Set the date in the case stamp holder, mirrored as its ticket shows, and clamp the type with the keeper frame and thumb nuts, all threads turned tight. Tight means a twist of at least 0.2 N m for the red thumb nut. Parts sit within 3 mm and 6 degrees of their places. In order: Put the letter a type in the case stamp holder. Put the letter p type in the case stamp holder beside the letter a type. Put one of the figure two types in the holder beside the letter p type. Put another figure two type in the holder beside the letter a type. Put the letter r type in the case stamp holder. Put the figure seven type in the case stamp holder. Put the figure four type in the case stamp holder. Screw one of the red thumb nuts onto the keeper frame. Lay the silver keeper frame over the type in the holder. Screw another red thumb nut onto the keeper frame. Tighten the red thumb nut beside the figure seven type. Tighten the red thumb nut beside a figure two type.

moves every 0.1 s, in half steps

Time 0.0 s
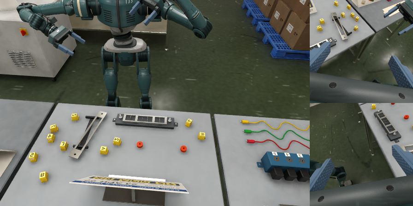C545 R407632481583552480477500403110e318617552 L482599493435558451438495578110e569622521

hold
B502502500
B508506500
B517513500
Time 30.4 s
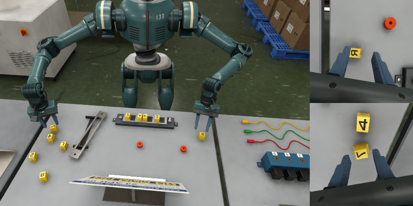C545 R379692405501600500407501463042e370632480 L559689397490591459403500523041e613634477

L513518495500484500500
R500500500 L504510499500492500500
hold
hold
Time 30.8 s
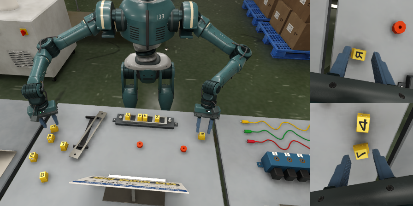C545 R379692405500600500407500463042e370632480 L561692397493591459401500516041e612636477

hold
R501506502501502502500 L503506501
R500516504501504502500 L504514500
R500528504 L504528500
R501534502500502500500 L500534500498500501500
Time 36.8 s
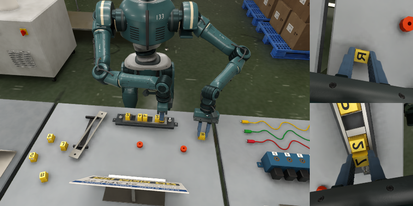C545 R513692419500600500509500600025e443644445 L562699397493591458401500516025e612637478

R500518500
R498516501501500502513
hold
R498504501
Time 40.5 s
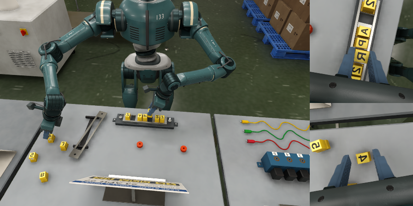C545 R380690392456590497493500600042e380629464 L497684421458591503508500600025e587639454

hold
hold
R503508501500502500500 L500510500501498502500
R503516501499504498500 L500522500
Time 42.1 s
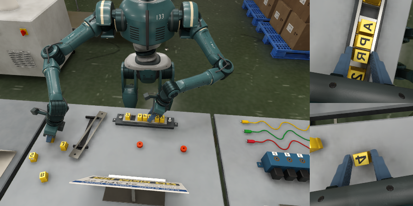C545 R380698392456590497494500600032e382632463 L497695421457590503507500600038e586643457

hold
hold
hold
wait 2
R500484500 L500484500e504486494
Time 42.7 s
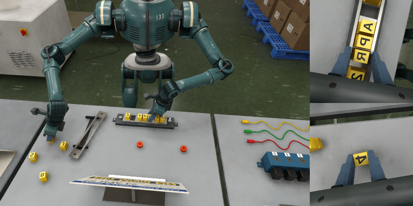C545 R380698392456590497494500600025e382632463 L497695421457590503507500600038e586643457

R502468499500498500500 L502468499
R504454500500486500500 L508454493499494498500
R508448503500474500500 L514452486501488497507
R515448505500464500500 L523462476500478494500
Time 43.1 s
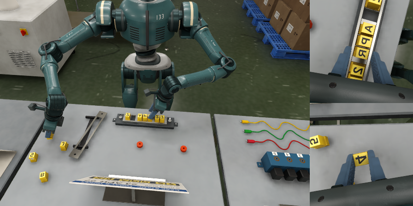C545 R381690392456590493485500599025e378629465 L499686420458591501503500600040e588639455

R522454506502462499500 L531482470501468491500
R530464510502462499500 L536496466503464490500
R537470511500462500500 L535500464503462490500
R542478513500460500500 L535500464502462488500
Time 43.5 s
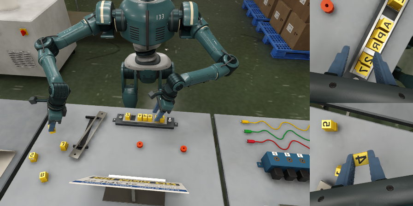C545 R387682394460590482458500591025e374625470 L506684413465593493479499598045e590636455

R545482515499460498500e484484519 L535500464502462488500
R545490515499462498500 L535502464503464490500
R548494513500462500500 L535500464505462491500
R549500515502462499500 L535500464505462491500
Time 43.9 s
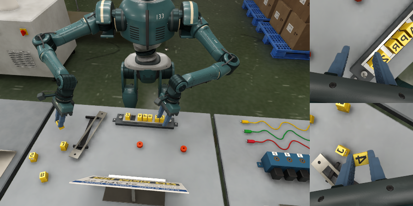C545 R396679397467590471434500576025e371623474 L513684406475596487453499588045e590634454

R549500515502460499500 L533500463505464491500
R547500516500460500500 L535502464507464491500
R546500514500462500500 L535500464507462491500
R549500515499462498500 L535500464507462491500
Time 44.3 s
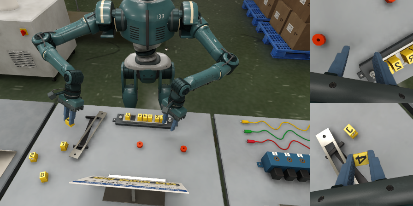C545 R405679399475590464418500557025e370623476 L520684399483598486434499575045e588633452

R549500515499460498500 L535500464508462493500
R547498516500460500500 L535500464509462494500
R546498514500462500500 L535502464509464494500
R549500515500460500500 L535508464509462494500
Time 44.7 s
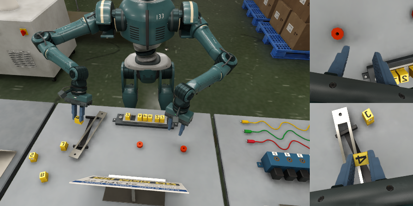C545 R416679403487590458404500528025e369623478 L528685391493599489414499551045e585631450

R548502513500460500500 L532514468509462494500
R549500515500460500500 L532518468509462496500
R549500515501462497500e499494498 L529524469509464496500
R549500515501460497500 L526530474509464496500
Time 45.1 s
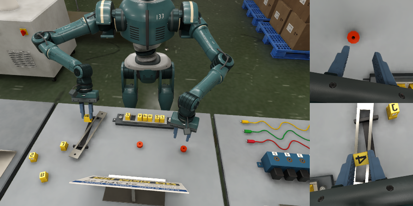C545 R426679406500590456400500500025e368622478 L535688384498600495404499526045e580631448

R548500513500460500500 L522532478509468496500
R549500515500462500500 L516526485506476500500
R549500515500460500500 L510518492504484500500
R547500516499460498500 L503508497502492499500
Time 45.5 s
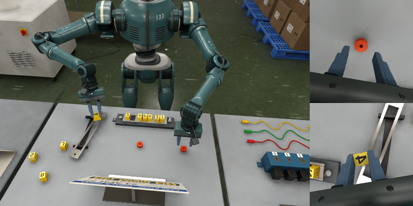C545 R437679409512590458404500472025e369623476 L538694381499600500400499508045e575632446

R547500516499462498500
R547500516500462500500 L500500500
R548498513500460500500
R548498513500460500500
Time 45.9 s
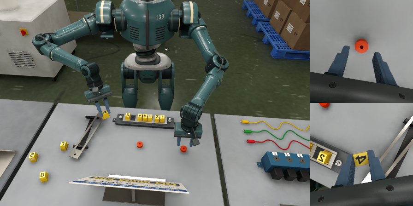C545 R446679412524590463416500446025e371623474 L538694381500600501400500507045e574632446

R546500514500462500500
R549500515500462500500e515498477
R548500513499462498500
R548498513499460498500
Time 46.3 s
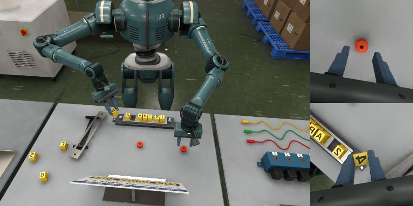C545 R455679415532590470431500427025e374623470 L538694381500600501400500507045e574632446

R547500516500460500500
R547498516500460500500
R547500516500462500500
R546502514500462500500
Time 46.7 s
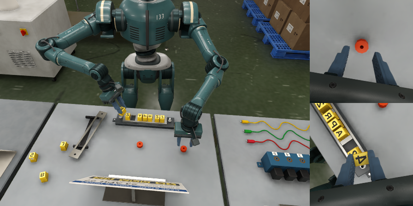C545 R466679418540590481458500409025e378625464 L538694381500600501400500507045e574632446

R546504514500460500500
R544510513500462500500
R539516512500466500500
R527518509500474500500
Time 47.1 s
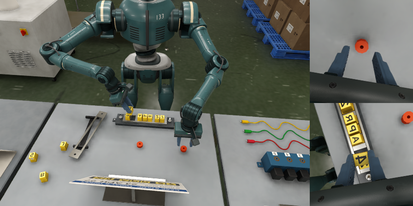C545 R476681421543590493484500401025e384627459 L538694381500600501400500507045e574632446

R514514503499484498500
R505508502499492498500
hold
hold
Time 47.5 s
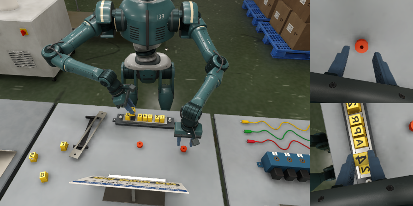C545 R478683421544589496492500400025e386628458 L538694381500600501400500507045e574632446

hold
R497512499501500502500 L499510498
R496524500 L499520498498500501500
R498534501503500501500 L499534498
R500536500 L499542498
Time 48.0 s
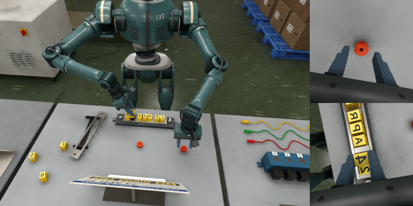C545 R477687421544590497492500400025e387630458 L538698381500600500400500507045e574634446

R500532500 L499536498
R498526501 L500524500
R500520500 L500512500
R500516500
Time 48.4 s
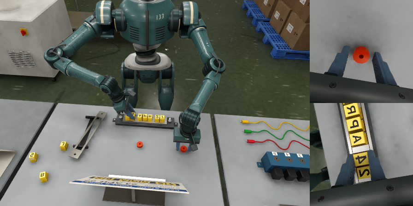C545 R477693421544590497492501400025e387632458 L538703380500600500400500507045e572636447

R500510500
Re499494498
hold
R500502500500500500513 L502500499500502500460
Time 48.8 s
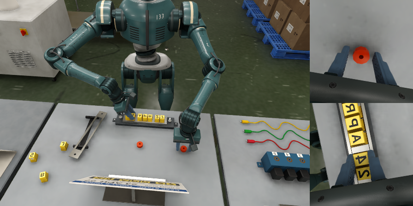C545 R477694421544590497492500400025e387632458 L538703380500600500400500507045e572636447

L500500500500502500460
R500500500 L500500500500500500460
hold
hold
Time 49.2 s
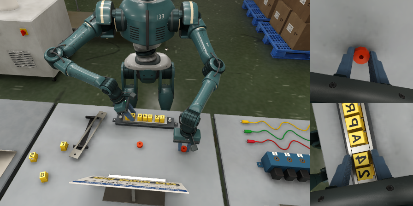C545 R477694421544590497492500400038e387632458 L538703380500600500400500508027e572636447

hold
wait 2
R500486500
R498470501500502500500
R492454497500506500500
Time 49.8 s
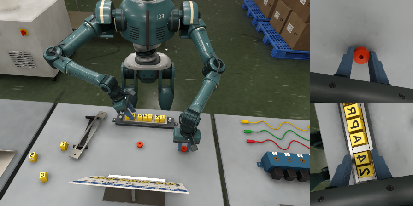C545 R477690421544590496491500400038e387631458 L538703380500600500400500508027e572636447

R484450493500512500523
R473464487500522500500
R465482484501532502500
R458496482501538502500
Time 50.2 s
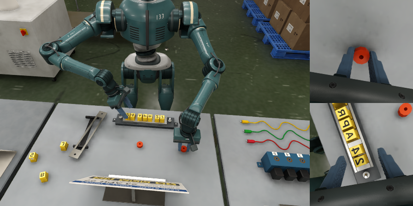C545 R471684419542590489473500404061e383627460 L538703380500600500400500508027e572636447

R458498482500540500500
R459500484500540500500
R458500482501540502500
R458502482501538502500
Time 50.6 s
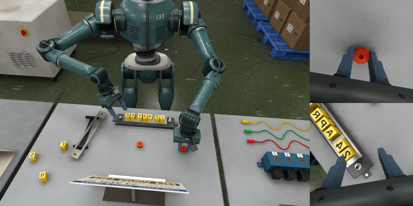C545 R462684415536590478447500415061e378626465 L538703380500600500400500508027e572636447

R460502481500538500500
R458500482500540500500
R458500482501540502500
R458500482501540502500
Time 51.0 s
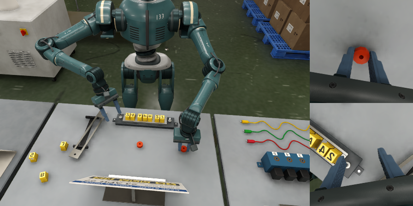C545 R454684411529591469425500433061e375626469 L538703380500600500400500508027e572636447

R458500482501540502500
R458500482500540500500e491494510
R459500484500538500500e494492507
R458500482501538502500
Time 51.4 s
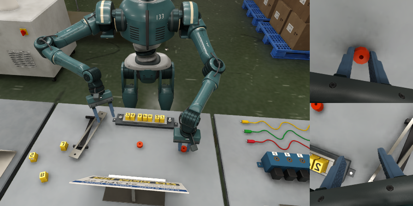C545 R445684408518591462410500457061e373625471 L538703380500600500400500508027e572636447

R458500482501538502500
R458500482501538502500
R458502482501540502500
R458502482500540500500
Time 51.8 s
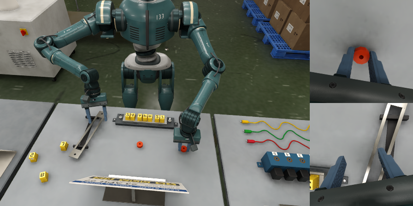C545 R436684404506591459401500484061e373625472 L538703380500600500400500508027e572636447

R460504481500540500500
R460510481500538500500
R464518484501538502500
R467524487501538502500
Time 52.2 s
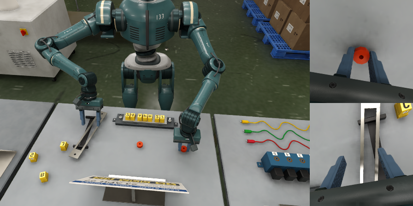C545 R428686400495591459401500512061e374627471 L538703380500600500400500508027e572636447

R472526490500536500500
R482522492500526500500
R490516496500516500500
R497508497500508500500
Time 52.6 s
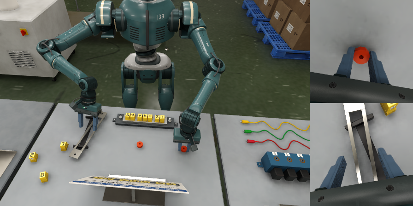C545 R425690399488591460404500529061e375629470 L538703380500600500400500508027e572636447

hold
hold
hold
R499506503
R499516503
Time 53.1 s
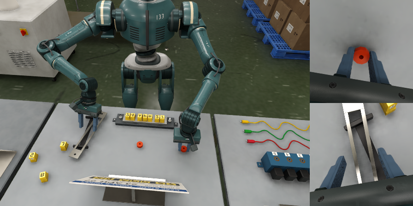C545 R425691399488591461404500529061e375629470 L538703380500600500400500508027e572636447

R499530503500502500500
R501538502e507508495
R501532502
R500520500498500501500
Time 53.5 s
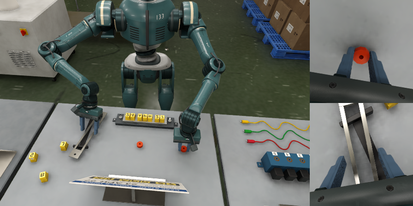C545 R425698399487591461405500530061e376631469 L538703380500600500400500508027e572636447

hold
R500504500
hold
R500500500500500500460
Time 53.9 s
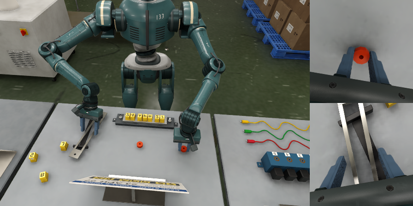C545 R425699399487591460405500530061e376632469 L538703380500600500400500508027e572636447

R500500500500500500460
R500500500500500500460
R500500500500500500460
R500500500500500500490
R500500500500500500490
R500500500500500500490
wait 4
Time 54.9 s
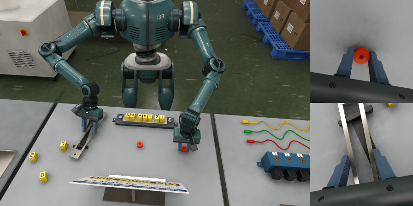C545 R425699399487591460405500530044e376632469 L538703380500600500400500508027e572636447

R500484500 L500484500
R500468500500498500500 L500466500
R504448499500492500500 L500440500
R510438503500486500500 L501422504
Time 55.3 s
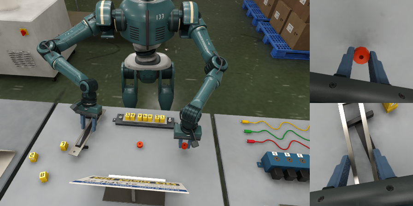C545 R425692399489591460404500527044e375629470 L538695380500600499400500508027e574633446

R525444507500476500500 L502408506
R535456512500466500500 L505406513
R547474516500460500500 L506432521
R552486516500460500500 L509466527
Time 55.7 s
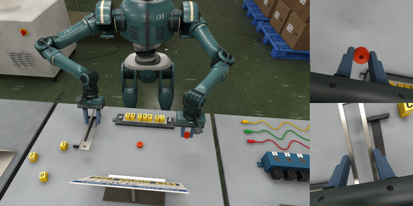C545 R433684402499591459400500502044e374626470 L539679384500600499400500508027e579627446

R556496516500460500500 L506492519
R554498517500462500500 L501498508
R554500517500462500500
R554498517499462498500e508496488 L500500500
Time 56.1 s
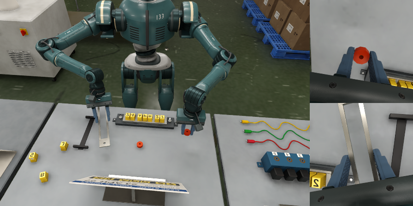C545 R443684405508591460402499478044e375627469 L539678385500600500400500508027e582626447

R554498517499460498500
R554498517499462498500
R554500517500462500500
R554498517500462500500
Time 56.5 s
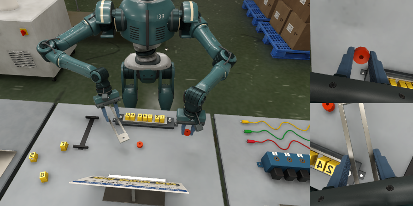C545 R456684409521591464414500448044e378627466 L539678385500600500400500508027e582626447

R554498517500460500500
R554498517500462500500
R554498517500462500500
R554498517499462498500
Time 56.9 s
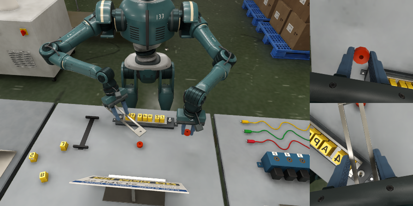C545 R467684413530591472432500427044e382628461 L539678385500600500400500508027e582626447

R554498517499460498500
R554498517500460500500e528500474
R554498517500462500500e533494470
R554498517500462500500
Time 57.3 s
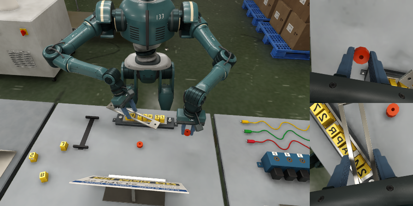C545 R478684416537591481455500410044e388628456 L539678385500600500400500508027e582627447

R552500518500462500500
R552502518499462498500
R550506517499462498500
R545512515500466500500
